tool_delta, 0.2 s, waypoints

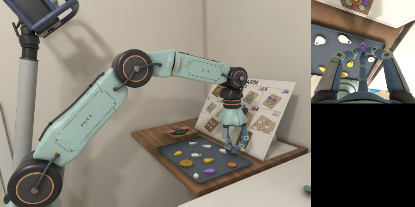R 253 340 718, 0 100 -1, 18 -1 -98, 11, tips 0 -13 146, 13 7 146, -10 6 146. Base. Camera 390, -2 22 98, 100 7 0

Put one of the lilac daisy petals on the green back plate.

R489472476500500484489t500502499i495498499m503499498 B500500500
